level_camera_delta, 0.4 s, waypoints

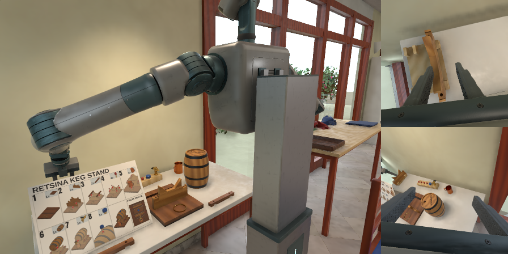R 323 47 1369, -80 59 13, 43 40 81, 128. L -603 490 926, -19 93 31, 83 -1 56, 50. Base. Camera 636, -1 21 98, 100 3 0

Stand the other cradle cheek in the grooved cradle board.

R500500500 L477511487499491501500 B500500500
